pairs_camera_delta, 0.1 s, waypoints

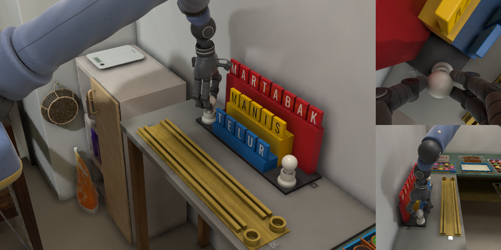R 74 -86 1516, 11 79 61, -46 58 -67, 34, tips 0 -29 176, 15 27 178, -15 28 178. Camera 841, 0 -84 -54

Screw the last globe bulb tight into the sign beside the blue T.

position x=+0 y=+0 z=+0 rotation rx=+0.0 ry=+11.1 rz=+6.8 grip=-14 thumb thumb_x=+0 thumb_y=+11 thumb_z=-3 index index_x=+0 index_y=-8 index_z=-2 middle middle_x=+0 middle_y=-10 middle_z=-3
